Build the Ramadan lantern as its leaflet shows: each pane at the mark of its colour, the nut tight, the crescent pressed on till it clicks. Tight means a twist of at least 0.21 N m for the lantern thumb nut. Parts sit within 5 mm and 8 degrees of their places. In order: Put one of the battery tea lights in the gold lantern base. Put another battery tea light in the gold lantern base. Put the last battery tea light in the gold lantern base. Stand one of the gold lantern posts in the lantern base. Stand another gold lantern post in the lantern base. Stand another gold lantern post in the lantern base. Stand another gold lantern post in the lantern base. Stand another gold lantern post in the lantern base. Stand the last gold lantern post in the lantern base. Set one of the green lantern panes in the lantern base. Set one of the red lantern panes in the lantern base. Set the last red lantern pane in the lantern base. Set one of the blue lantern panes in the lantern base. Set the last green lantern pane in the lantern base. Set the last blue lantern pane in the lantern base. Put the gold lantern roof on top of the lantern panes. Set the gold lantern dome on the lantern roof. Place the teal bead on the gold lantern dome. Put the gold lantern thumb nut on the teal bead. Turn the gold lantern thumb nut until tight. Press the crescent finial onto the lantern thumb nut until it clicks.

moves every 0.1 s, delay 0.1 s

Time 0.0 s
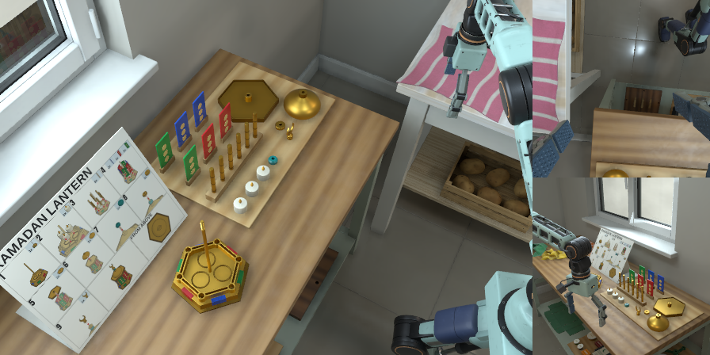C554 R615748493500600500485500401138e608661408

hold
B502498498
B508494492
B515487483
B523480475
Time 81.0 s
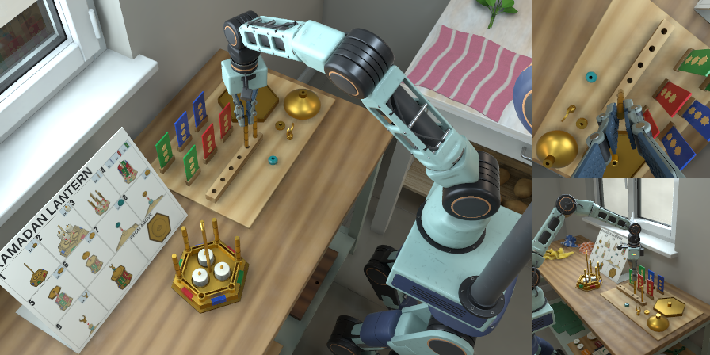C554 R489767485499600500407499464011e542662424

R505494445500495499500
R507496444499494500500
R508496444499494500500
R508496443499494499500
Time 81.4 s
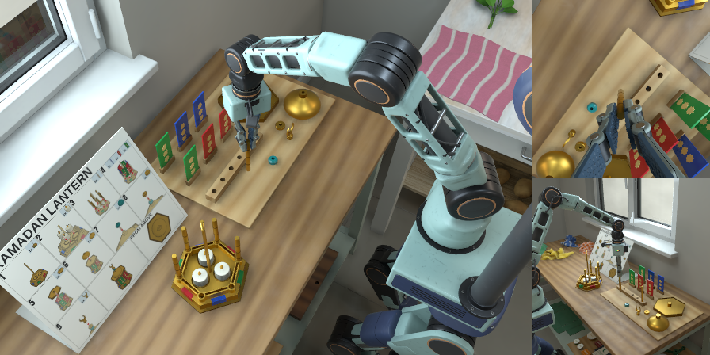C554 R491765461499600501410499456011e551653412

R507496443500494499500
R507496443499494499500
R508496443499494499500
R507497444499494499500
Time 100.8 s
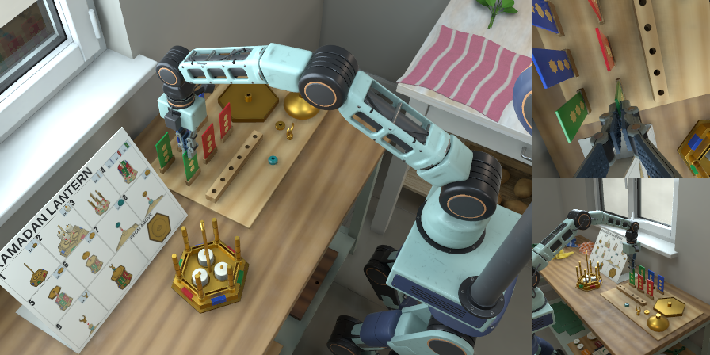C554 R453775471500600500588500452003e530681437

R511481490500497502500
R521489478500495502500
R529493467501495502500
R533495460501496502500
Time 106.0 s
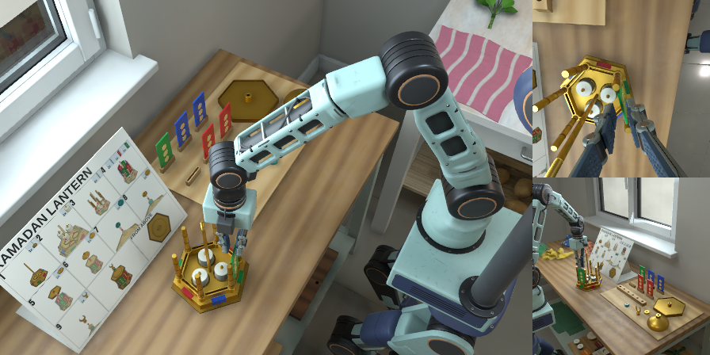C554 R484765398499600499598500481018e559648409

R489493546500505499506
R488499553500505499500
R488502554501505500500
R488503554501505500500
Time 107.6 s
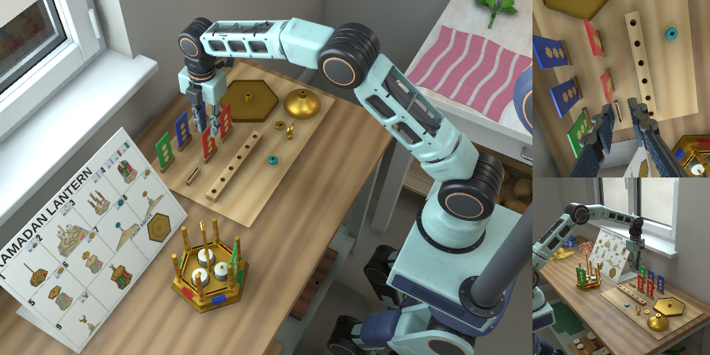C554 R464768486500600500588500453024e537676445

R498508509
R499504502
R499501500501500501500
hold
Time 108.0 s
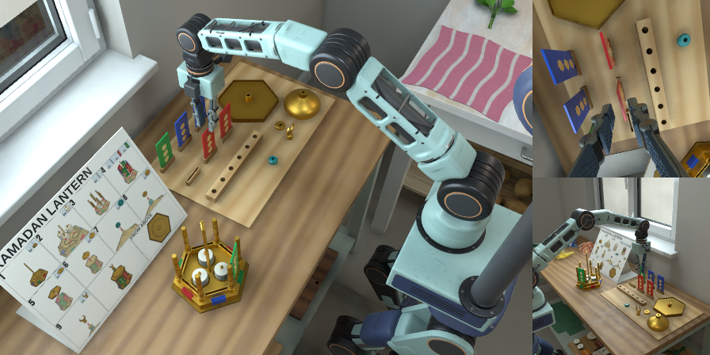C554 R463771490501600499588499452024e536679447

R500500500
R500505500
R500514500
R500521500
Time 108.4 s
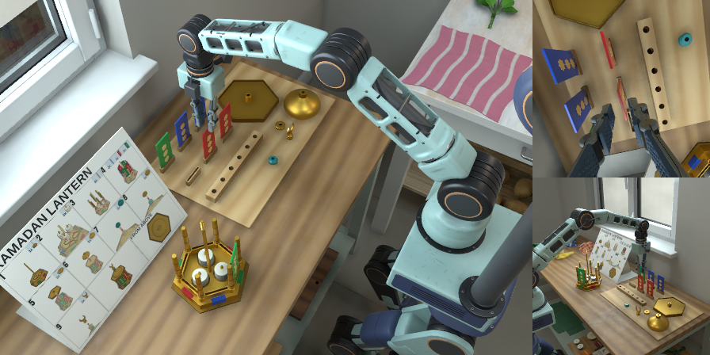C554 R463772490500600500588500452024e536680447

R500522500
R500515500
R501507499
hold
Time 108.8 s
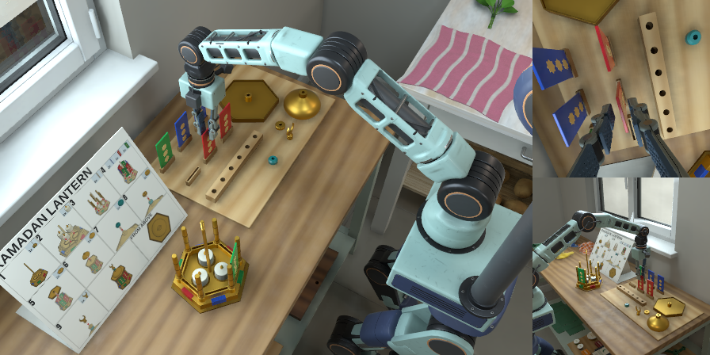C554 R463780490500600500588500452024e535682447

R500500500
R499500500500500500476
hold
R500500500
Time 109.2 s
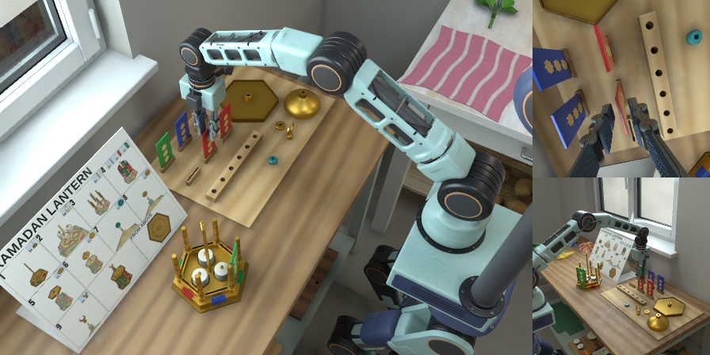C554 R463780490500600500588500452019e534682447

hold
hold
hold
hold
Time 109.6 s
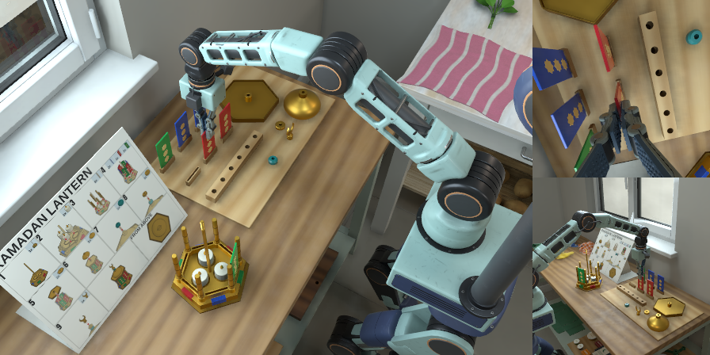C554 R463780490500600500588500452003e535682447

hold
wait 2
R500489500
R500478500
R500472500500501500500
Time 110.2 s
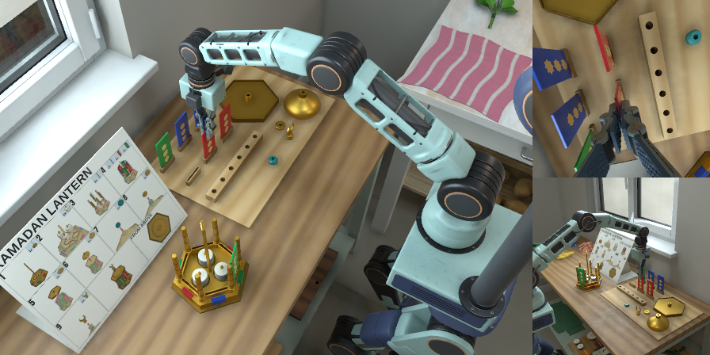C554 R463777490500600500588500452003e535680447

R499471499500502500500
R498464495500507500500
R496456490500513501500
R495455481501517502500
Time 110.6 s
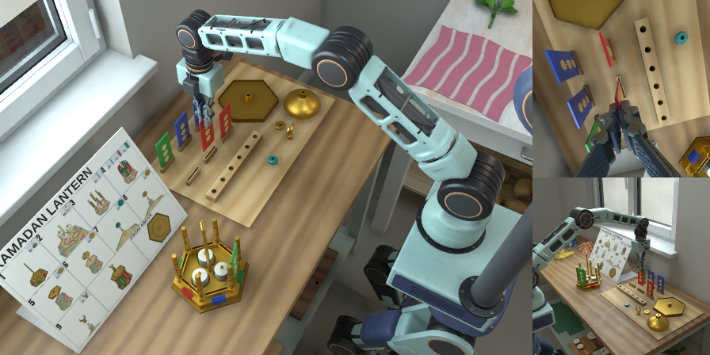C554 R463763488499600500584501446003e538675444

R494461472501518502500
R494471460500519501500
R494479453500519501500
R494486448501519501500
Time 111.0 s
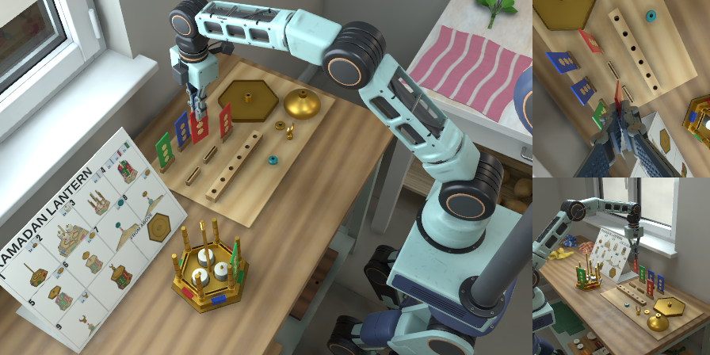C554 R460747474496600502565504424003e541665433

R494490445501518501500e505485465
R494493445501518501500e504488465
R494493445501518501500
R494493444501519501500
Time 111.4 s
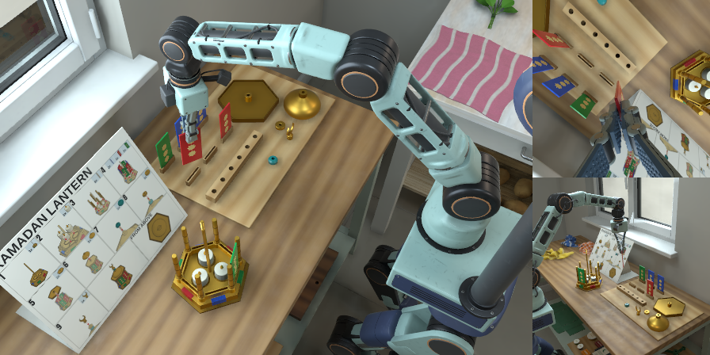C554 R458743451495600505542507410003e544659418

R494493444501518501500
R494493444501518500500
R494493445501518500500
R494494444501519501500
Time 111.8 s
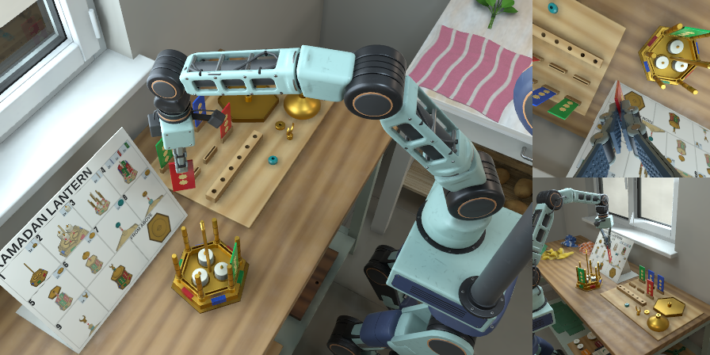C554 R456740427496600509516509402003e544658406

R494493444501519501500
R495493445501518500500
R494494445501518500500
R495498446502519500500
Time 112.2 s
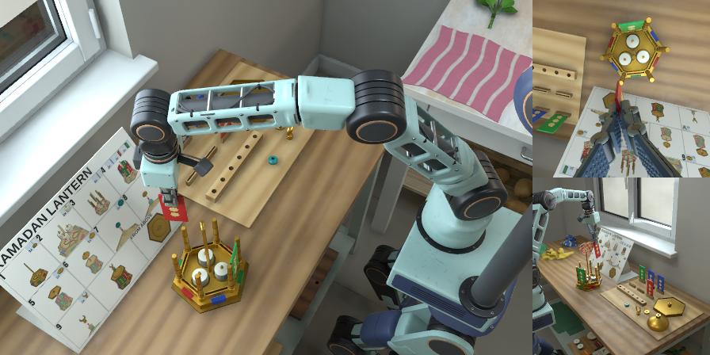C554 R453737403497599512488512401003e542662394

R496502449502519500500
R497511455502519500500
R499522465502519500500
R502536480501519500500
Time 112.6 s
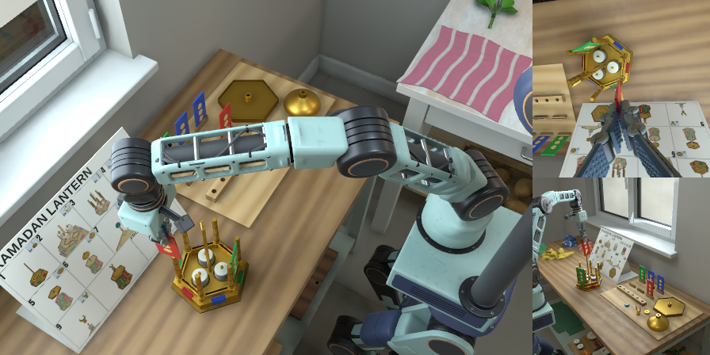C554 R452738384500599515464515408003e538668386

R505546492501517500500
R506549501501514500500
R506544504501512500500e498508490
R505532505501509500500e498507493
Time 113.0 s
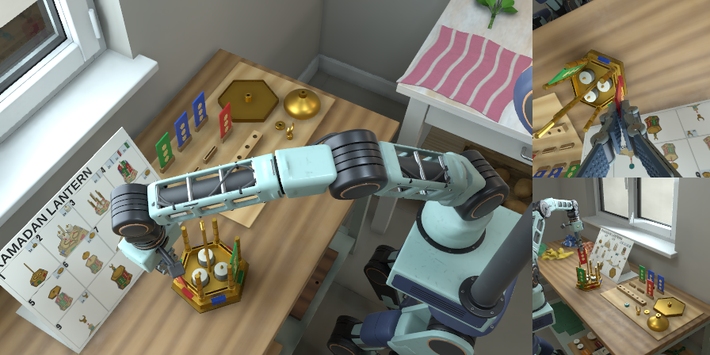C554 R453756379505598517443517420003e535674381

R503520503500505500500
R501509501500502500500
hold
hold
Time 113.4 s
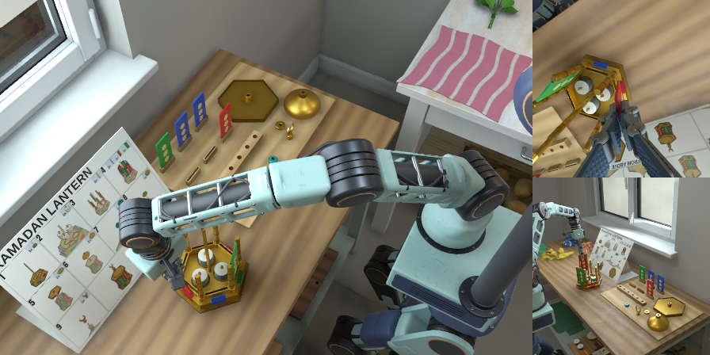C554 R455766380507598517435517426003e534677379

hold
R503504506
R506508511
R505509510
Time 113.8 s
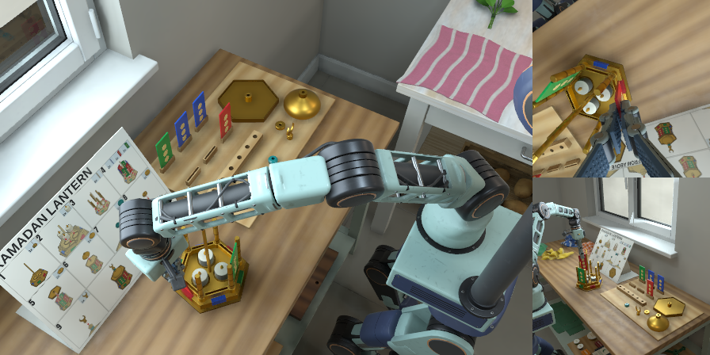C554 R455767381507598517436518426003e534676379

R503508506
R501507503
R500506501
R499504499
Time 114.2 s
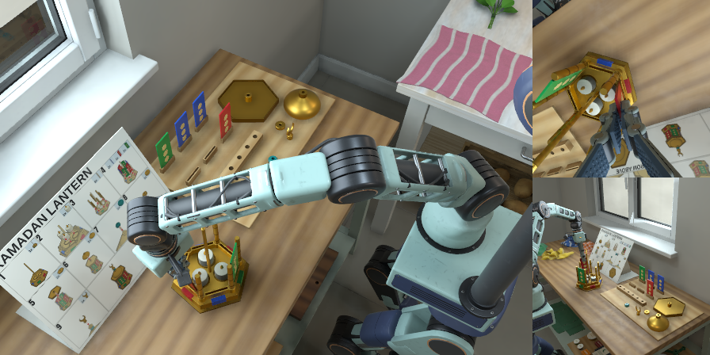C554 R457771384507598517436518426003e534675380

R499502497
R501502497499501501500
R503502498497501502500
R504502504494500503500
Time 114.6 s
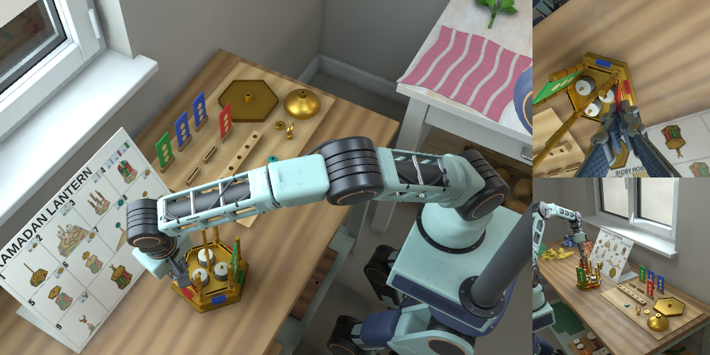C554 R457772383507598517435517426003e534676380

R504504509490500504500
R504505512489500504500
R503506511491500503500
R502507506495500502500
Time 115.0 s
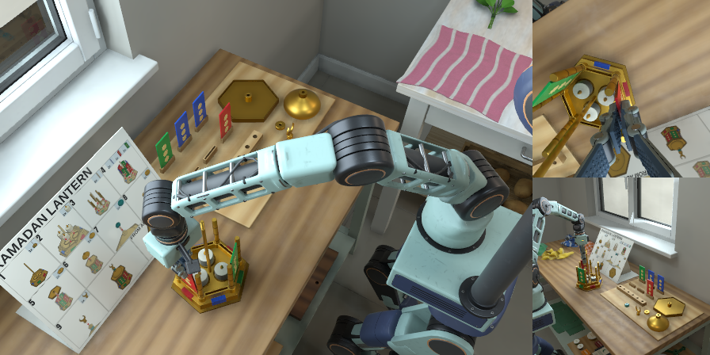C554 R458773387501600505435504424003e538669386

R501507502
hold
hold
hold
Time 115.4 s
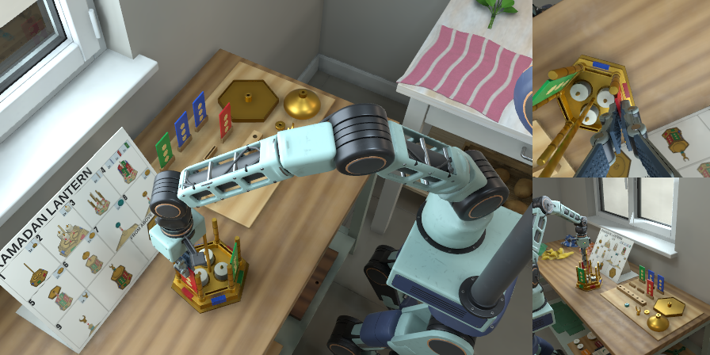C554 R459775388499600500435500424003e538667388

R500502501500500500512
hold
R500501500
hold
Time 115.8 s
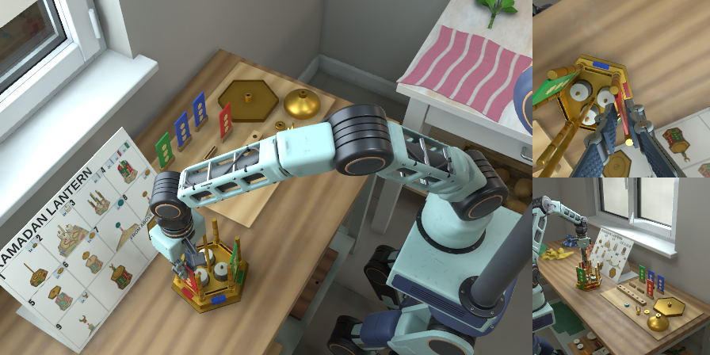C554 R459776388499600500435500424018e538668389

R500494500
R500486500
R497479502
R491476504
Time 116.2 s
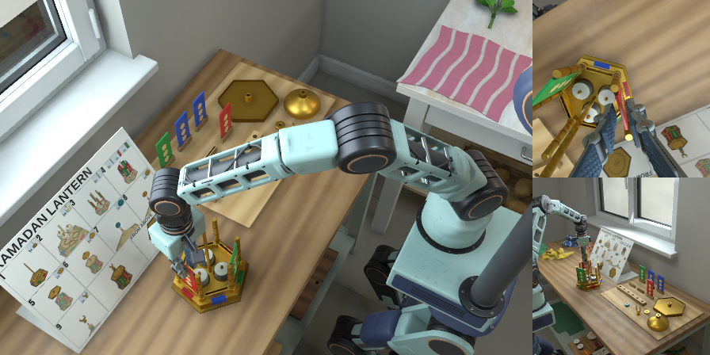C554 R459772388499600500435500424018e539666389

R490479515500503500500
R494485530500509499500
R500491544500514499506
R505497551500517500500
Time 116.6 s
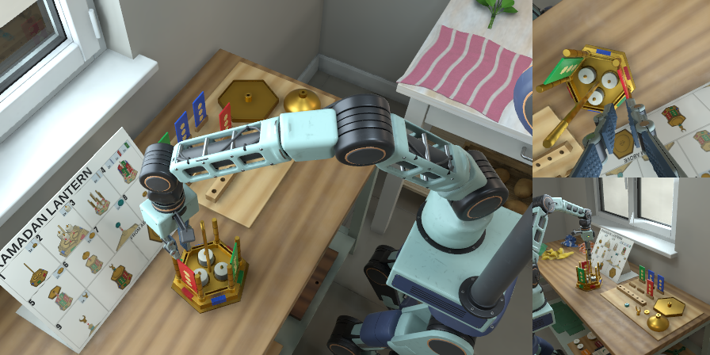C554 R456764400500600501426500433019e538665394

R508500555500519500500
R509501556500520500500
R509501557500520500500
R510502555500519500500e498500516
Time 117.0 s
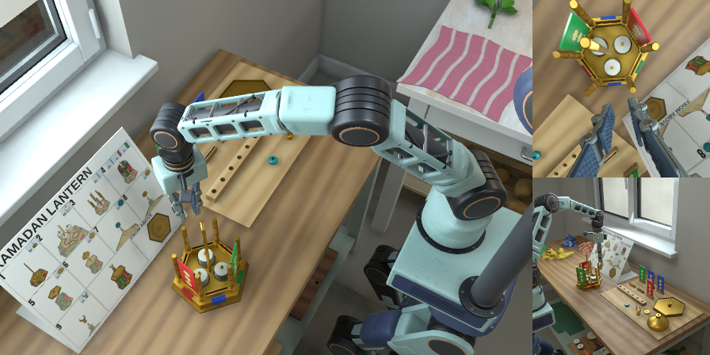C554 R460764424500600500410500457024e539664402

R510502556500519500500e496502516
R510503555500519500500e495504518
R510502557501520500500
R510502556501520500500
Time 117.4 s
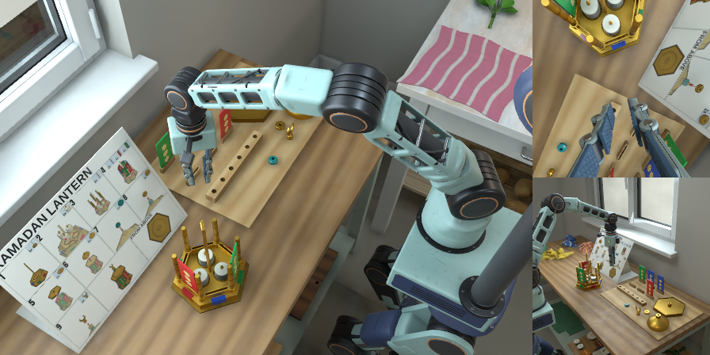C554 R464765448500600500401500485024e537665410

R510502556500519500500
R510502556500519500500
R510503557500519500500
R510503556500519500500
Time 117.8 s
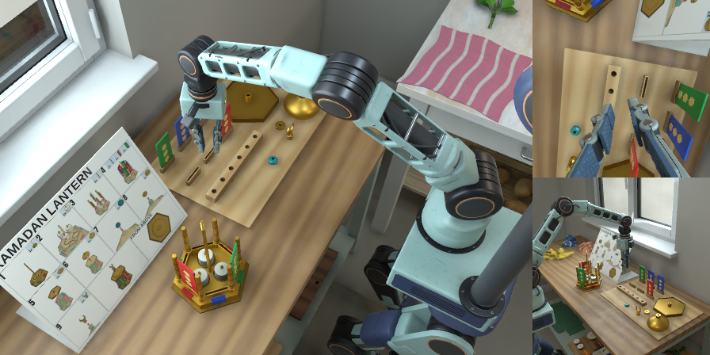C554 R468766469500600500401500510024e535668419

R509503556501519500500
R509504555501519500500
R509506552500517501500
R508507549500513501500
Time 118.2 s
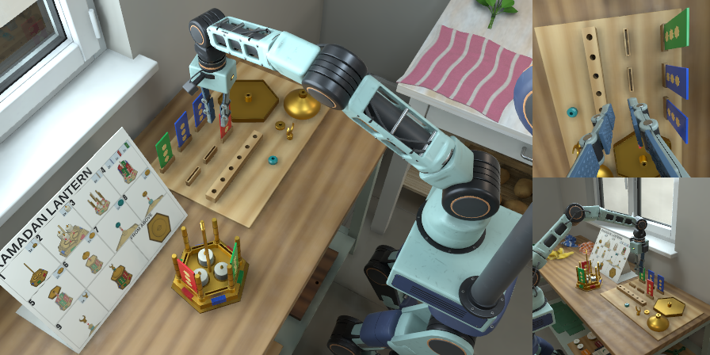C554 R472768496500600500408500540024e531678436

R506508539500509500500
R503508525501504500500
R501506513
hold
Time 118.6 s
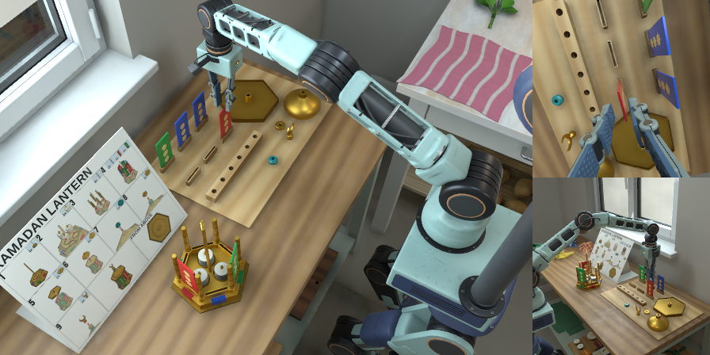C554 R474771508500600500412500548024e531685444

R500500501
R500500500500501500500
hold
R500500500500500500500
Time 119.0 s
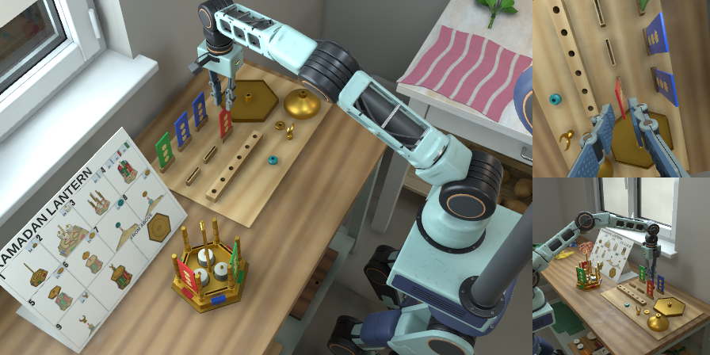C554 R474771508500600500412500548024e531685445

R500505500
R500514499
R500521499500501500500
R500521499
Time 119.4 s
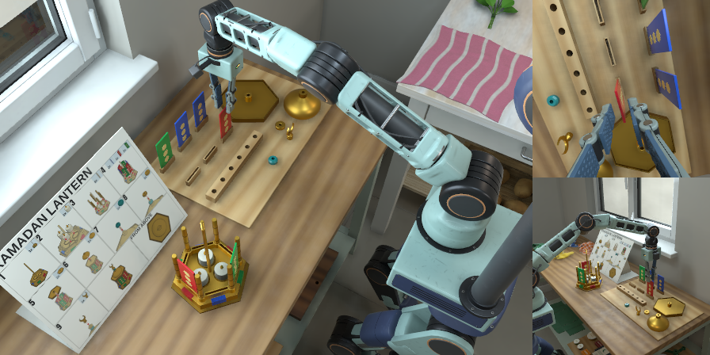C554 R474776508500600500413500548024e530687445

R501515499
R501507499
hold
hold
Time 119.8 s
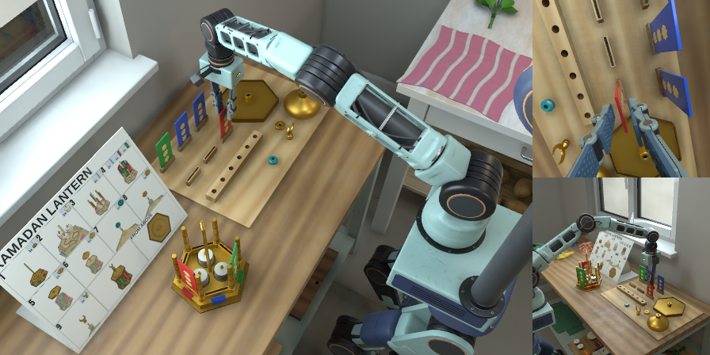C554 R474780508500600500413500549024e530688445

R500500500500500500476
hold
hold
hold
hold
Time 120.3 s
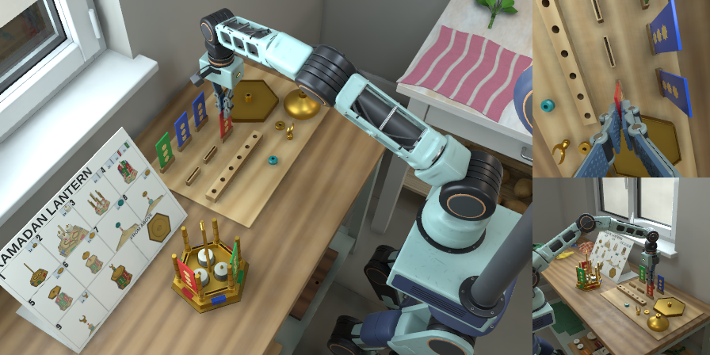C554 R474780508500600500413500549004e530688445

hold
hold
hold
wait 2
R500489500
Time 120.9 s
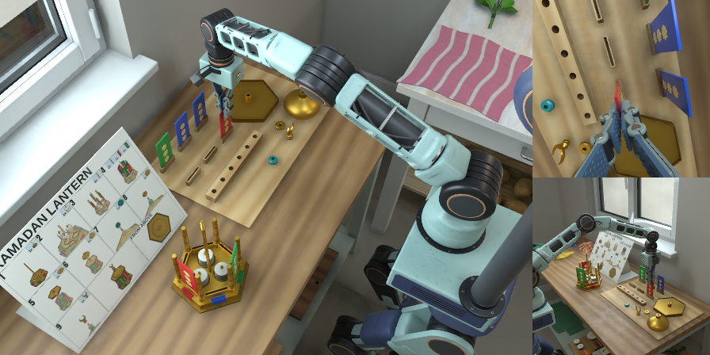C554 R474780508500600500413500549003e530688445

R500478500
R500472500
R500474499e502493496
R501482491500496500500
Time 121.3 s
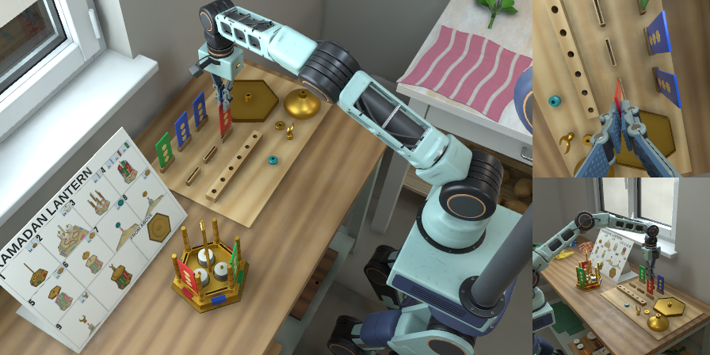C554 R474770508500600500413500549003e531684444

R502489479501491501500
R504494468502486501500
R505495460502483501500
R506497456502481501500
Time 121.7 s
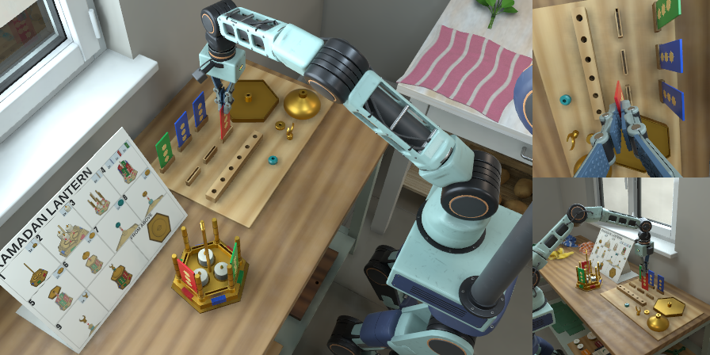C554 R476766495498600502405497531003e534673432

R506497455501481502500
R506497456501481502500
R505497457500481501500
R505497456500481501500
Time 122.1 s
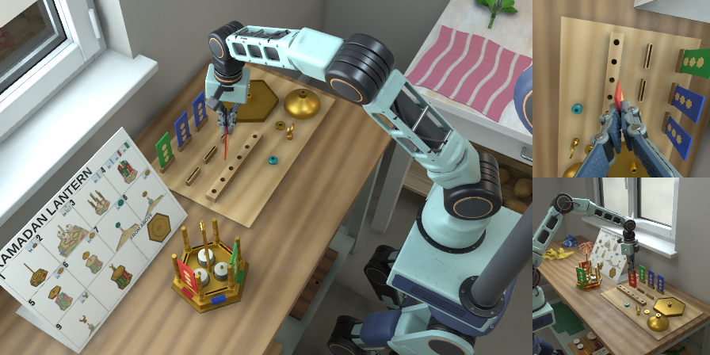C554 R478765476493600503400493503003e542661421

R505497456500481502500
R506497456500481502500
R506498457500481502500
R506498456500481502500
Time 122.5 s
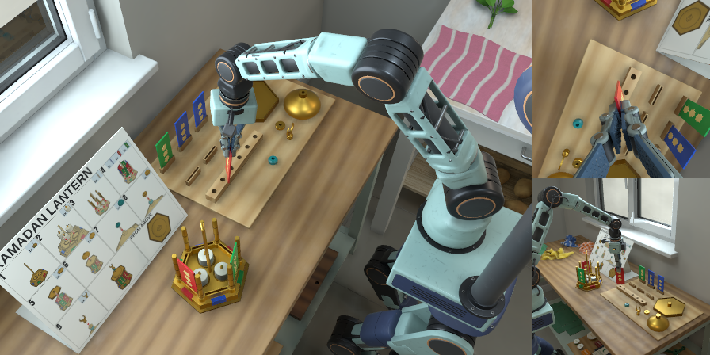C554 R481764457489599501404490474003e551652414

R506497456500481502500
R505497456499482502500
R505498456499482502500
R506498456499481502500
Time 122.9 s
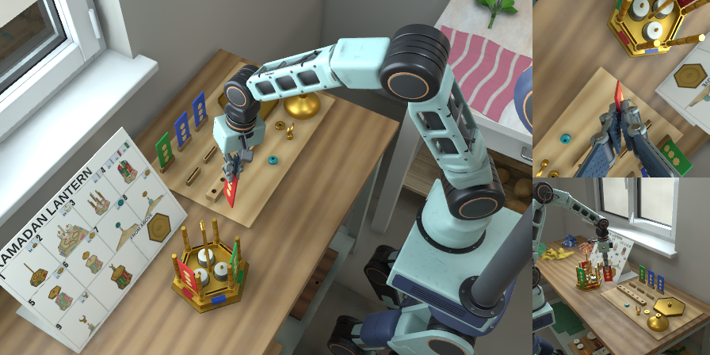C554 R483763438486599498415487448003e560647410

R506499457499481502500
R505501460498483502500
R505503465498485501500
R503506477499490501500
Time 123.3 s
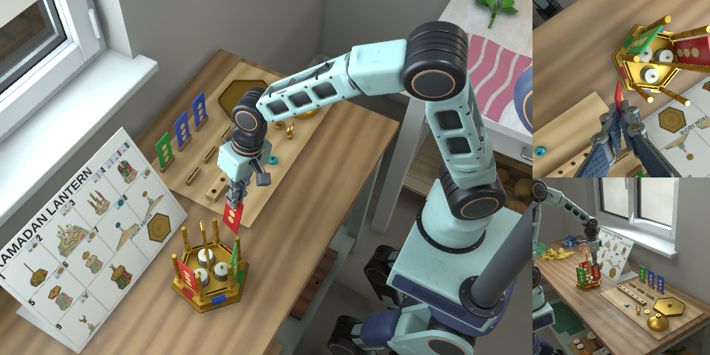C554 R485764423484599493430484430003e565645408

R501508487499494501500
R501506495
hold
hold
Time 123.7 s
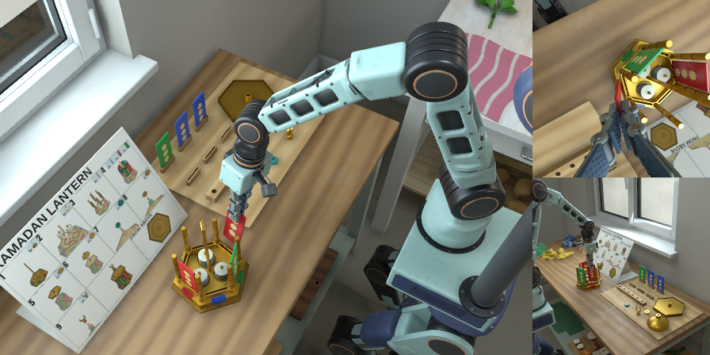C554 R486766417484598491436483425003e565645408

hold
R496504496
R492509492
R492511491500500499500
